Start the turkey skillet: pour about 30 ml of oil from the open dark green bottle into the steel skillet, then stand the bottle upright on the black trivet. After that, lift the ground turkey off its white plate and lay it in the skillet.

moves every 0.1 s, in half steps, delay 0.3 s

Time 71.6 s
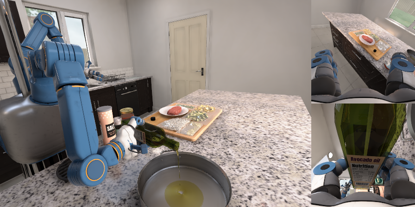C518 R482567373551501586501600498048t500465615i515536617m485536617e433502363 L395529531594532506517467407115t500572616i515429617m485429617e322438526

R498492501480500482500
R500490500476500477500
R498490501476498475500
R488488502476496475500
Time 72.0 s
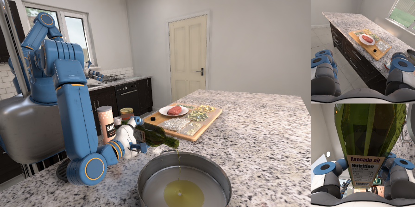C518 R482567372551503586506600493048t500465615i515536617m485536617e433501363 L395529531594532506517467407115t500572616i515429617m485429617e322438526

R475488503478492474500
R463486503481486473500
R453486505484482474500
R448486504484482474500
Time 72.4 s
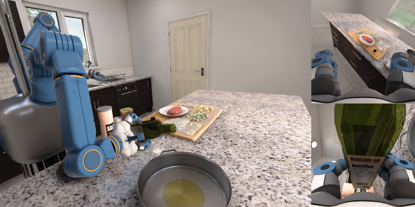C518 R480565373550510586525594475048t500465615i515536617m485536617e433495363 L395529531594532506517467407115t500572616i515429617m485429617e322438526

R446486505484482474500
R448486504484480474500
R448486504484480474500
R446488505484482474500
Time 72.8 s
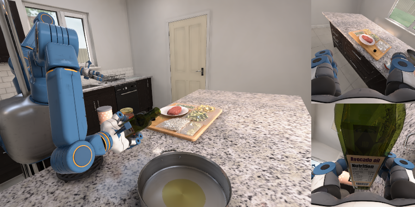C518 R470563374541512590547582467048t500465615i515536617m485536617e432491363 L395529531594532506517467407115t500572616i515429617m485429617e322438526

R445490506486482475500
R445490506486480475500
R443492506486480473500
R440496505488480473500
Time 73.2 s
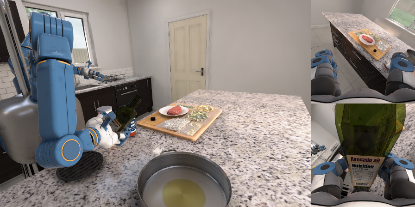C518 R459560375531517593567566466048t500465615i515536617m484536617e430485362 L395529531594532506517467407115t500572616i515429617m485429617e322438526

R438500506490478472500
R436502507490478472500
R434504505492480473500
R432508506494478472500
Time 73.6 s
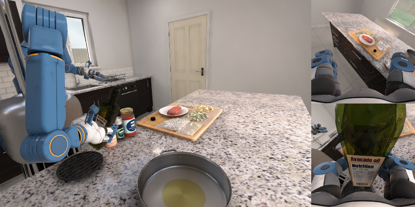C518 R446560377521521595584546471048t500465615i515536617m484536617e427481362 L395529531594532506517467407115t500572616i515429617m485429617e322438526

R430512507494478472500
R430514507494478472500
R428518508496478472500
R433526508497478474500
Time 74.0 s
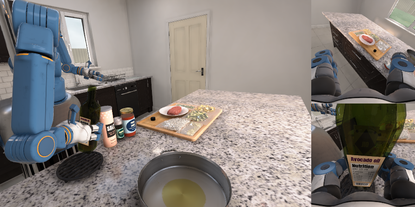C518 R431561378510524597595525484048t500465615i515536617m484536617e424479360 L395529531594532506517467407115t500572616i515429617m485429617e322438526

R440536505496482478500
R463546503497488486500
R485550501
R496542501500498500500
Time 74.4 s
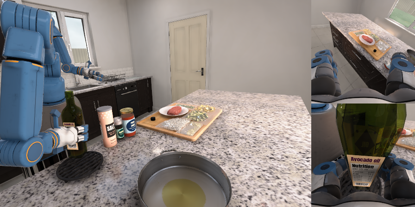C518 R416567380500527596600504499048t500465615i514536617m484536617e421480357 L395529531594532506517467407115t500572616i515429617m485429617e322438526

R500530500
R500518500
R498508501
hold
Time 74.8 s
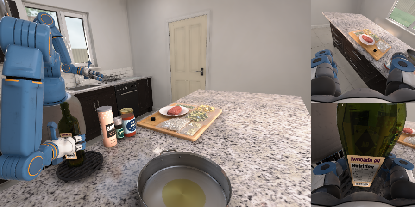C518 R412577380497527596600500503048t500465615i514536617m484536617e420489354 L395529531594532506517467407115t500572616i515429617m485429617e322438526

hold
hold
hold
hold
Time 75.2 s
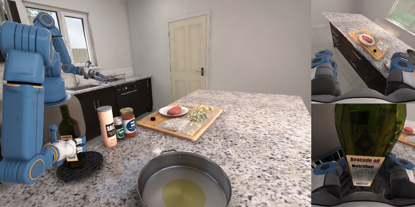C518 R412579380497527596600500503048t500465615i515536617m485536617e420491354 L395529531595532506517467407115t500572616i515429617m485429617e322438526

hold
hold
R500498500
hold
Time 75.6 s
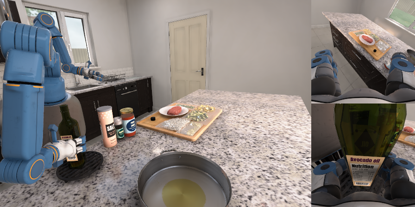C518 R412579380497527596600500503048t500465615i515536617m485536617e420491354 L395529531594532506517467407115t500572616i515429617m485429617e322438526

hold
hold
hold
hold
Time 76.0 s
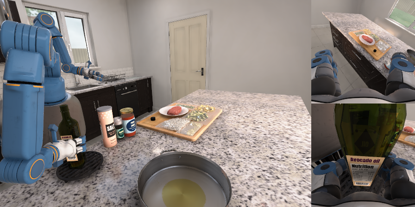C518 R412579380497527596600500503048t500465615i515536617m485536617e420491354 L395529531594532506517467407115t500572616i515429617m485429617e322438526

hold
hold
R500500500t500520492i500482494m500482494
Rt500509497i500492498m500492498
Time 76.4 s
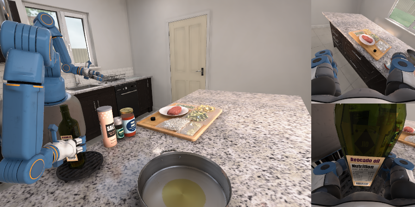C518 R412579380497527596600500503048t500465615i515536617m485536617e420491354 L395529531594532506517467407115t500572616i515429617m485429617e322438526

Rt500499500i500500501m500500501
Rt500499500i500501500m500501500
Rt500499500i500501500m500501500
Rt500499500i500502500m500502500
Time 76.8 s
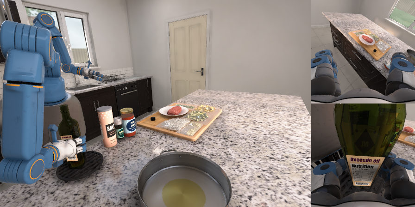C518 R412579380497527596600500503049t500464615i515537617m485536617e420491354 L395529531595532506517467407115t500572616i515429617m485429617e322438526

Rt500496500i500504500m500504500
Rt500488500i500511499m500511499
Rt500483501i500515500m500515500
Rt500481501i500518500m500517500
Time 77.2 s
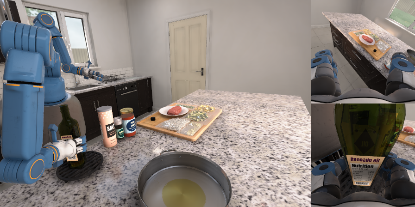C518 R412579380497527596600500503054t500462615i515539618m485539618e420491354 L395529531594532506517467407115t500572616i515429617m485429617e322438526

Rt500483500i500516500m500516500
hold
hold
hold
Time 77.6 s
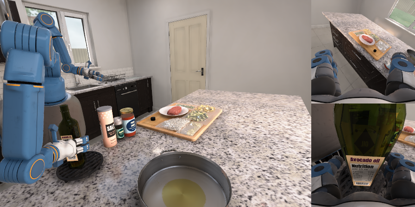C518 R412579380497527596600500503087t500445616i515554618m485554618e420491354 L395529531594532506517467407115t500572616i515429617m485429617e322438526

hold
R500496489
R500494477
R500486455
